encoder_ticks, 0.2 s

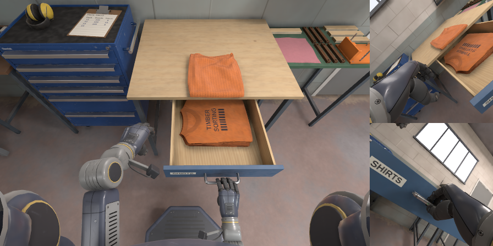R joints 20 -38 -7 64 -17 66 3, 278 -149 40, 82 -1 -57, 57 1 82, 0, tips 17 44 122, 26 54 125, 5 50 125, -13 56 122, -27 60 110. L joints 27 -30 -27 134 5 -57 -23, 369 129 234, 27 -6 -96, -94 22 -28, 46, tips 15 -16 124, 21 -77 125, 4 -77 125, -13 -78 121, -28 -80 110. Torso joints 660. Base. Head 0 57. Camera 104 -1 776, 54 0 -84, 0 -100 0
2281,1614,1971,2778,1859,2800,2078,0,17,44,122,26,54,125,5,50,125,-13,56,122,-27,60,110,2352,1708,1737,3577,2105,1402,1787,46,15,-16,124,21,-77,125,4,-77,125,-13,-78,121,-28,-80,110,660,0,0,2048,2047,2699

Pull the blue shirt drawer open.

2273,1593,1979,2775,1860,2823,2080,0,19,72,107,20,38,117,5,42,120,-12,52,120,-27,56,109,2351,1703,1740,3579,2108,1405,1784,45,15,-16,124,21,-77,125,4,-78,125,-13,-77,121,-28,-80,110,660,0,0,2048,2047,2697
